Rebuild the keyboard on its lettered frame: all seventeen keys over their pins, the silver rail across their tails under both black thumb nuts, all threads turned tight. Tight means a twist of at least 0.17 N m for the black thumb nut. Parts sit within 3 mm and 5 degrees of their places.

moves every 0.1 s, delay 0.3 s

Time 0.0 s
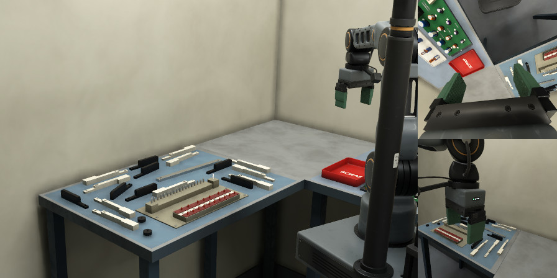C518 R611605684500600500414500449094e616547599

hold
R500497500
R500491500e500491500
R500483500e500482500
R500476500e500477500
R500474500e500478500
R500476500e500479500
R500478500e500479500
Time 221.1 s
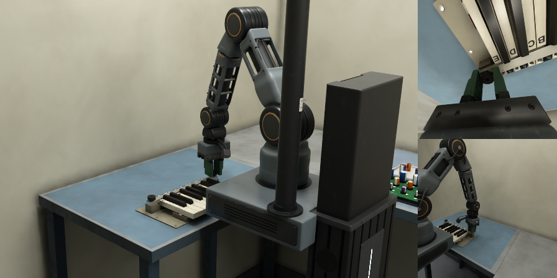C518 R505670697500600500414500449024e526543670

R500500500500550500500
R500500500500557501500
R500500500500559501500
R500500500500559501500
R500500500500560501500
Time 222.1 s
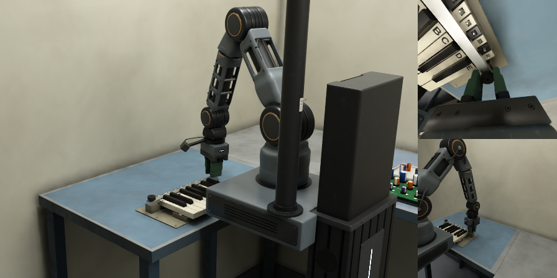C518 R505670697500600500461500592024e526543670

R500500500500519500500
R500500500500519500500
R500500500500522500500
R500500500500535500500
R500500500500545500500
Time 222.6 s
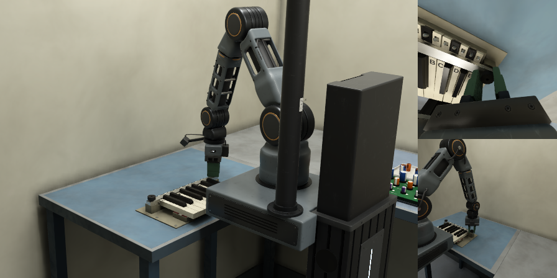C518 R505670697500600500511500599024e526543670

R500500500500534500500
hold
hold
hold
R500500500500500500510
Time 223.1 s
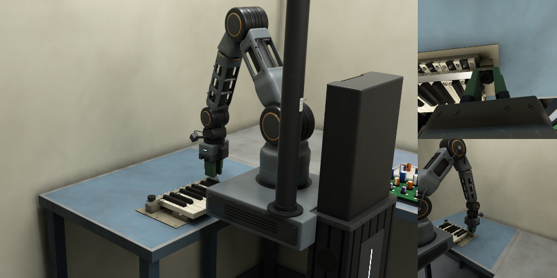C518 R505670697500600500562500578024e526543670

R500500500500498500508
R500500500500492500500
R500500500500484500500
R500500500500468500500
R500500500500452500500
R500500500500445500500
R500500500500444500500
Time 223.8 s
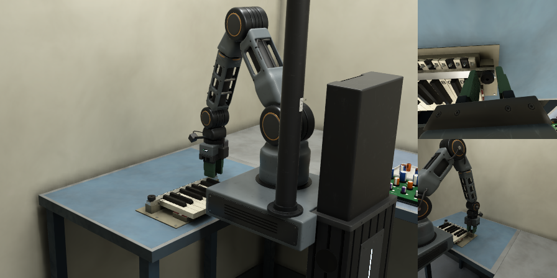C518 R505670697500600500553500585034e526543670

R500500500500443500500
R500500500500443500500
R500500500500443500500
R500500500500443500500
R500500500500443500500
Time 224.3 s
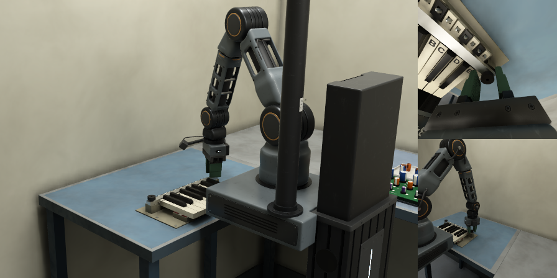C518 R505670697500600500462500592032e526543670

R500500500500444500500
R500500500500444500500
R500500501500444500500
R501500501500443500500
R501500500500443500500
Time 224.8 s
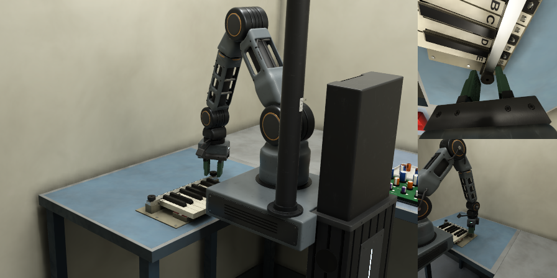C518 R505670697500600500401500514032e526543670

R500500499500443500500
R499500500501443500500
R500500500501443500500
R500500500500443499500
R500499500500443499500
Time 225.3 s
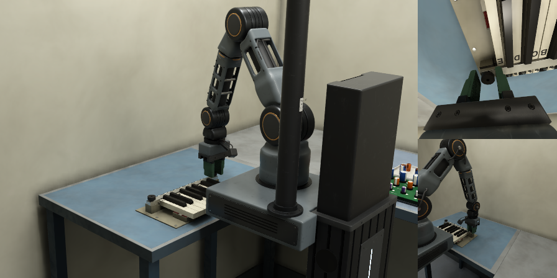C518 R505670697500600499437500422032e526543670

R500500500500443500500
R500500500500444500500
R500500500500443500500
R500500500500443500500
R500500500500444500500
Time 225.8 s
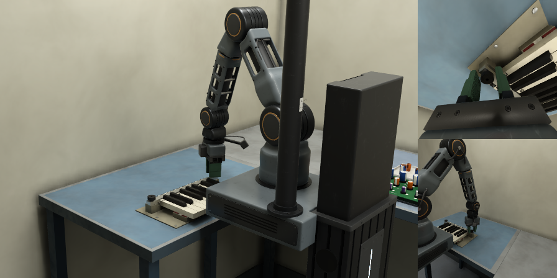C518 R505670697501600500534500406032e526543670

R500500500500443500500
R500500500500446500486
R500500500500467500500
R500500500500489500500
R500500500500507500500
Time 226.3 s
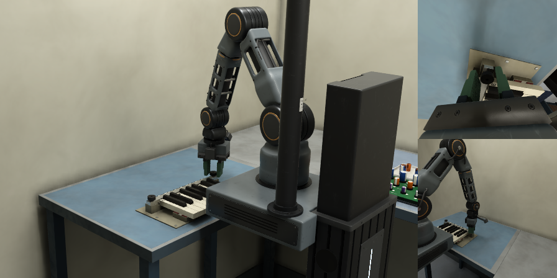C518 R505670697500600500598500481032e526543670

R500500500500519500500
R500500500500535500500
R500500500500548500493
R500500500500555500504
R501500500500557500500
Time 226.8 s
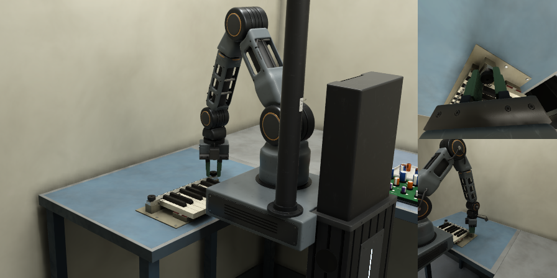C518 R505670697500600500600500498024e526543670

R501500500500557500500
R501500500500557501500
R501500500500557501500
R501500500500557500500
R501500500500557500500
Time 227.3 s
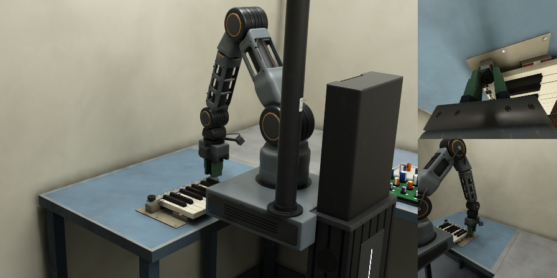C518 R505670697501600500556500417024e526543670

R501500500500556500500
R501500500500556500500
R501500500499557500500
R501500500499558500500
R501500500500557500500
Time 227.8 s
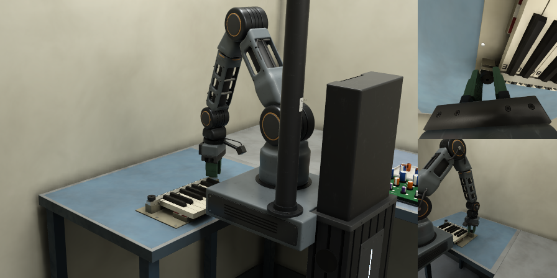C518 R505670697500600500458500409024e526543670

R500500500500557500500
R500500500500557500500
R500500500500556500500
R500500500500556500500
R500500500500557500500
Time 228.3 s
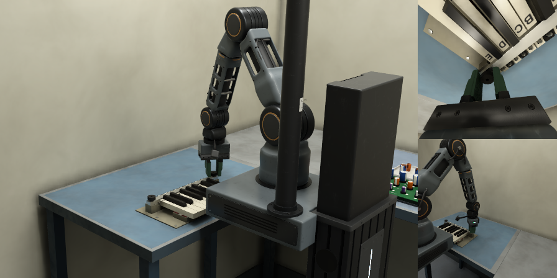C518 R505670697500600500400500490024e526543670

R500500500500557500500
R500500500500557500500
R500500500500557501500
R500500500500557501500
R500500500500557500500
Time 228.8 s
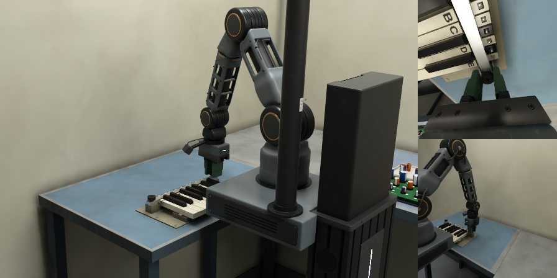C518 R505670697501600500440500580024e526543670

R500500500500557500500
R500500500500554500500
R500500500500534500500
R500500500500513500500
hold
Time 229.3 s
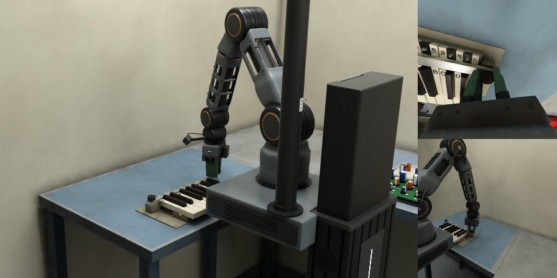C518 R505670697500600500538500593024e526543670

hold
R500500500500499500510
R500500500500497500508
R500500500500492500500
R500500500500485500500
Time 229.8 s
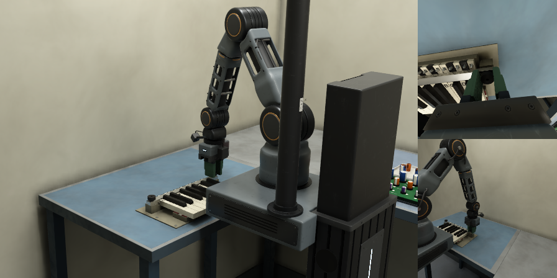C518 R505670697500600500564500577024e526543670

R500500500500468500500
R500500500500452500500
R500500500500445500500
R500500500500444500500
R500499500500444500500
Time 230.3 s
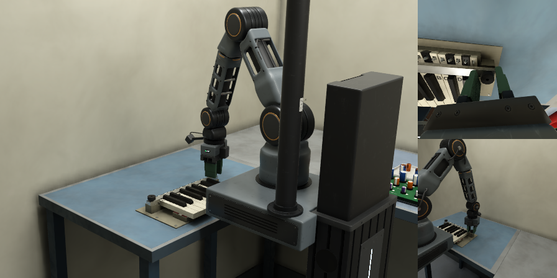C518 R505670697500600500534500594032e526543670

R500499500500443500500
R500500500500443500500
R500500500500443500500
R500500501500443500500
R500500500500443500500
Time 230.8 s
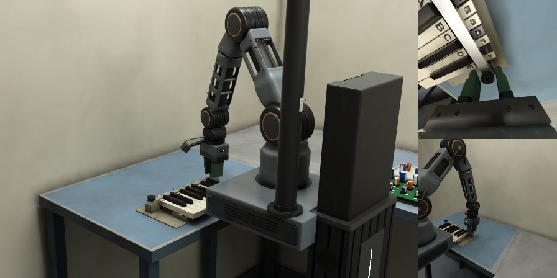C518 R505670697500600500446500584032e526543670

R500500500501443500500
R500500500501443500500
R500500500500443500500
R500500500500443499500
R500500500500443499500
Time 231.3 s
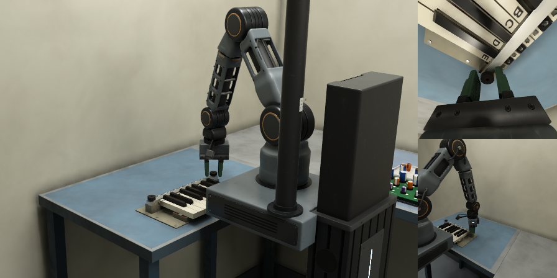C518 R505670697500600500401500485032e526543670

R500500500500444500500
R500500500500444500500
R501500500500443500500
R500500500500443500500
R500500500500444500500
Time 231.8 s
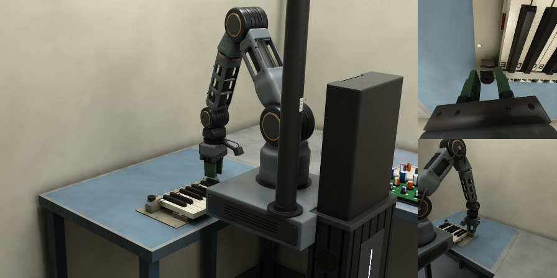C518 R505670697500600500461500408032e526543670

R500500500500443500500
R500500500500443500500
R500500500501443500500
R500500500501443500500
R500500500500444500500
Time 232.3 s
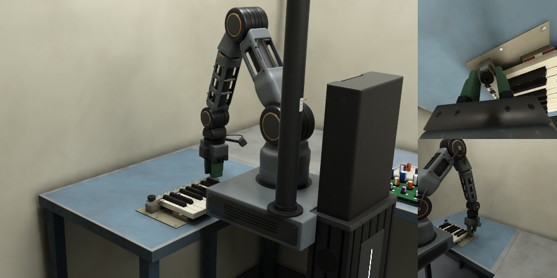C518 R505670697500600499559499420032e526543670

R500500500500447500486
R500500500500466500500
R500500500500489500500
R500500500500507500500
R500500500500519500500
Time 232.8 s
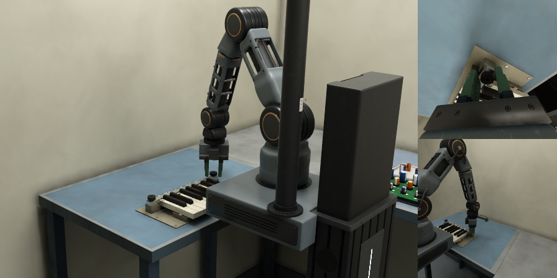C518 R505670697500600500600500505032e526543670

R500500500500537500500
R500500500500552500493
R501500500500559500504
R501500500500561500500
R501500500500562500500
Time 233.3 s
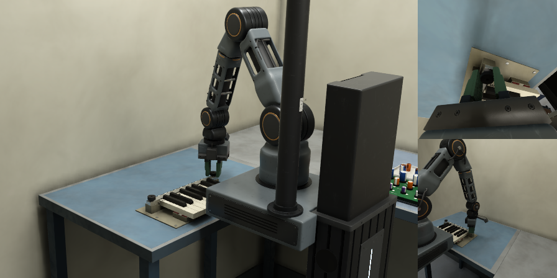C518 R505670697500600500596500471024e526543670

R501500500500560500500
R501500500500544500500
R501500500500529500500
R501500500500522501500
R501500500500521501500
